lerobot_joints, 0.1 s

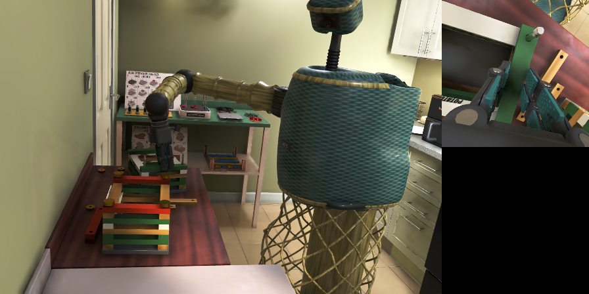R joints 94 55 84 120 101 88 -117, 594 -197 121, -17 6 -98, -1 100 7, 27. Torso joints 669. Base. Camera 990 1165 626, -40 -87 -29, -92 39 9
{"j1.pos": 94.1, "j2.pos": 55.3, "j3.pos": 84.0, "j4.pos": 120.0, "j5.pos": 101.3, "j6.pos": 87.7, "j7.pos": -117.1, "grip.pos": 24, "t1.pos": 669.2, "forward.pos": 0.0, "left.pos": 0.0, "turn_left.pos": 0.0}

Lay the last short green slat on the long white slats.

{"j1.pos": 94.1, "j2.pos": 55.2, "j3.pos": 84.0, "j4.pos": 119.9, "j5.pos": 101.3, "j6.pos": 87.6, "j7.pos": -117.1, "grip.pos": 34, "t1.pos": 669.1, "forward.pos": 0.0, "left.pos": 0.0, "turn_left.pos": 0.0}
